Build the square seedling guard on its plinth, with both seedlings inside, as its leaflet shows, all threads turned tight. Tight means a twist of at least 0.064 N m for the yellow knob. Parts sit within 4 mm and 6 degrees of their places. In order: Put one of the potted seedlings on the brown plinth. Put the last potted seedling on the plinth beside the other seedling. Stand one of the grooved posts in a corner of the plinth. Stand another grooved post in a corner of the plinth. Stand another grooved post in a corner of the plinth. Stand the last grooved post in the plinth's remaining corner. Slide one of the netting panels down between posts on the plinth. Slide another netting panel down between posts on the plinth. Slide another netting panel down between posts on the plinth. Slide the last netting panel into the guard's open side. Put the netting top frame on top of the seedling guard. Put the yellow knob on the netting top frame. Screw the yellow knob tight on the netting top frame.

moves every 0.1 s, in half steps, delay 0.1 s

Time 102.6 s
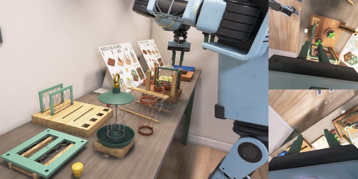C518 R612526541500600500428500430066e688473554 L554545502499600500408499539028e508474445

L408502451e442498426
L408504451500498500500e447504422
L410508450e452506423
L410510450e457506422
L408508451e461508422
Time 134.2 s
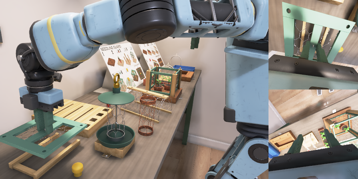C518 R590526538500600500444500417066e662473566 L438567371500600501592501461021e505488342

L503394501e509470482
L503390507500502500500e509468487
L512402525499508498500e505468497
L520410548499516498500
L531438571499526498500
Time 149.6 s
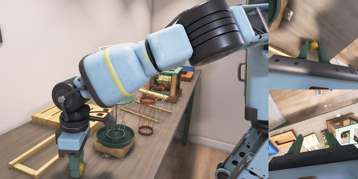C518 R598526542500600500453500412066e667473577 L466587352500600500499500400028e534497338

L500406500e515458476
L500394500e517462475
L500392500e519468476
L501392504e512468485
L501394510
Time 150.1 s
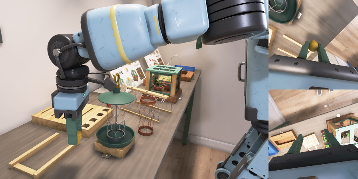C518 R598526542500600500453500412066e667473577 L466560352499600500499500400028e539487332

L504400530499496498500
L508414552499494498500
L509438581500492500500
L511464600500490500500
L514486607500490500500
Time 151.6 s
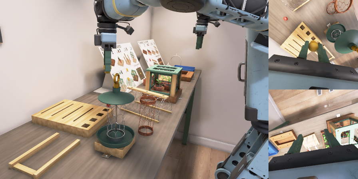C518 R598526542500600500453500412066e667473577 L479537426500600500525500403028e523474366

L543500599500488500500
L549500599500488500500
L553500598502488499500e496490567
L558502594502490499500e500488568
L561500591500490500500
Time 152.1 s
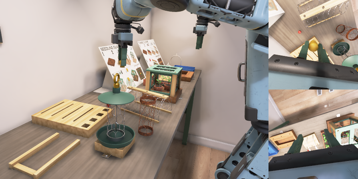C518 R598526542500600500453500412066e667473577 L492537453500600500536500407028e522472385

L564500588500488500500
L568502586500488500500
L571500583502490499500e511492568
L575500582502490499500e515488569
L576500579500490500500e520492569
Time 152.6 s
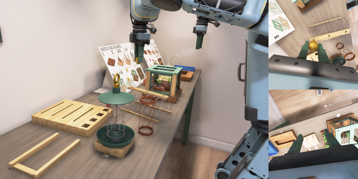C518 R598526542500600500453500412066e667473577 L510537477500600500546500411028e524471404

L576500579500490500500e523496572
L576500579502488499500e528498573
L578502579502488499500e532500574
L578498577500490500500e539500575
L575502576500490500500e543506576
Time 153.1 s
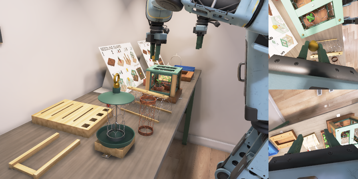C518 R598526542500600500453500412066e667473577 L531537499500600500555500416028e533470425

L569510569500490500500e541512568
L558522558500492500500e537516557
L533532533
L509528514
L500520500502500499500
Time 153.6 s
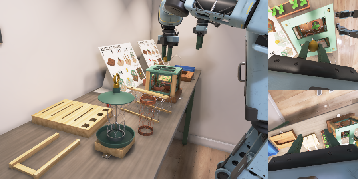C518 R598526542500600500453500412066e667473577 L546542513499600499560500420028e541474438

hold
hold
hold
L501512502
L499524503
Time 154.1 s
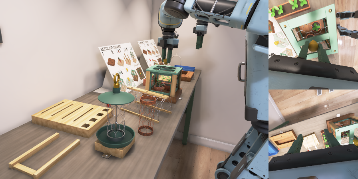C518 R598526542500600500453500412066e667473577 L546545513500600500560500420028e540475438

L498526501
L500518500
L502510499
L502502499500508500500
L500500500500544500500
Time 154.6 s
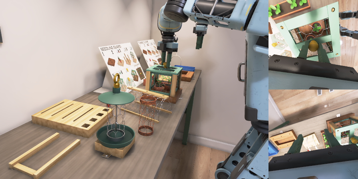C518 R598526542500600500453500412066e667473577 L546549513500600500560500420028e540478438

L500500500500582500500e499506498
L498500501500600500500
L500500500501604502500
L500502500500606500500e496510499
L500500500500606500500
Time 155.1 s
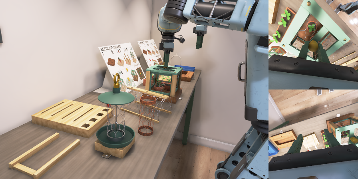C518 R598526542500600500453500412066e667473577 L546549513500600500483500401028e539481438

L500500500500604500500
L500502500500604500500e499508498
L500502500500604500500
L500500500501606502500
L499502498501606502500e497506499
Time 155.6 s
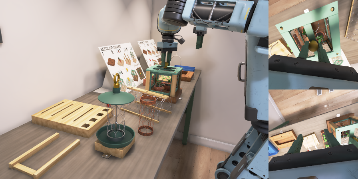C518 R598526542500600500453500412066e667473577 L546549513500600500408500461028e539483437

L500502500500604500500
L500502500500604500500
L500502500501604502500e500504500
L500502500501606502500
L500500500500606500500
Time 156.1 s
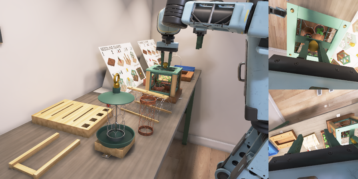C518 R598526542500600500453500412066e667473577 L546549513500600500417500555028e538485437

L500500500500604500500e498506501
L500502500501604502500
L500502500501606502500
L500502500500606500500e500502500
L498502501500604500500
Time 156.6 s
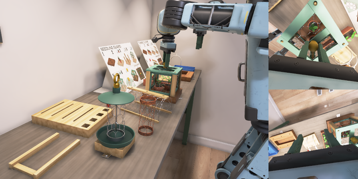C518 R598526542500600500453500412066e667473577 L546549513500600500501500600028e538487437

L500502500501604502500
L500502500501606502500
L500502500500606500500e500502500
L500502500500604500500
L500502500500598500500
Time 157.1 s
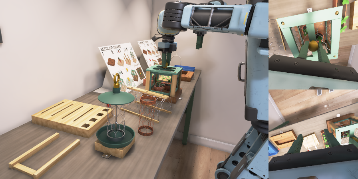C518 R598526542500600500453500412066e667473577 L546549513500600500584500554028e538488437

L500500500500560500500
L498500501500522500500
hold
hold
L500502500500500500510
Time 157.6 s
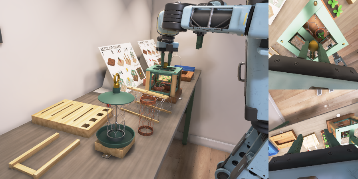C518 R598526542500600500453500412066e667473577 L545549513500600500598500519028e538489437

L500502500500500500509
hold
hold
L500498500500492500500
L500498500500456500500e501492502
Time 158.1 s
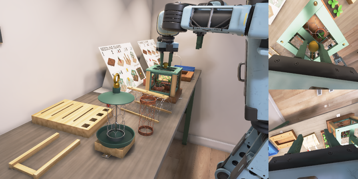C518 R598526542500600500453500412066e667473577 L545549513500600500598500520037e538489437

L500500500500416500500
L501500502500398500500
L501500502500394500500e501494502
L500500500500394500500
L502500499500396500500e502492499
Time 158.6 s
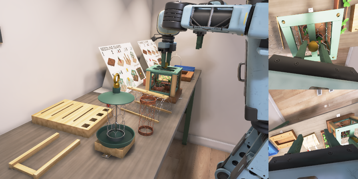C518 R598526542500600500453500412066e667473577 L545549513499600500552500585037e538487437

L500500500500396500500
L500500500500394500500
L500502500499394498500e500494500
L500498500499394498500
L500498500500394500500
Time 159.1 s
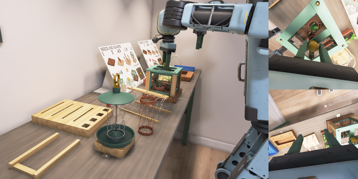C518 R598526542500600500453500412066e667473577 L545549513500600500457500590037e538486437

L500500500500394500500e502492499
L500500500500396500500
L500500500500396500500
L500502500499394498500e500492500
L500500500500394500500
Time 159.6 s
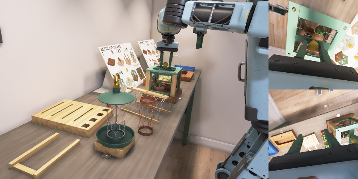C518 R598526542500600500453500412066e667473577 L546549513500600500401500513037e538484437

L500498500500394500500
L500498500500396500500e502490499
L500500500500396500500
L500500500500394500500
L500500500502394499500e502488499
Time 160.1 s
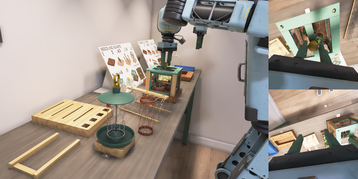C518 R598526542500600500453500412066e667473577 L546549513499600500435499424037e539482438

L500500500502394499500
L500500500499396498500
L500502500499396498500e505490502
L500500500500394500500
L500498500500402500500
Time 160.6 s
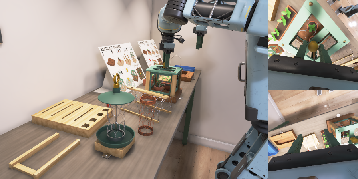C518 R598526542500600500453500412066e667473577 L546549513500600500529500404037e540479438

L500500500500438500500
L500500500500478500500
L500500500
L500500500500500500489
hold
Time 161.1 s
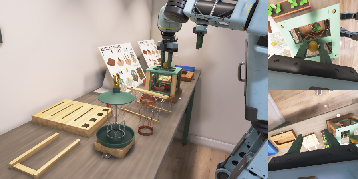C518 R598526542500600500453500412066e667473577 L546549513500600500562500422037e540478438

hold
hold
L500500500500508500500
L500500500500546500497e500498500
L500500500500586500500
